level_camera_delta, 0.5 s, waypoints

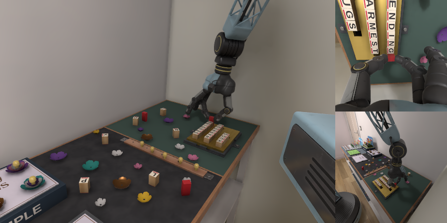R 203 335 816, -6 100 3, -81 -7 58, 13, tips 0 -19 175, 30 94 176, 0 18 177, -30 95 176. Base. Camera 394, 2 37 93, 100 -6 0

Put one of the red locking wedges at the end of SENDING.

R500516500500500500487t500517493m500472487r500500500 B500500500
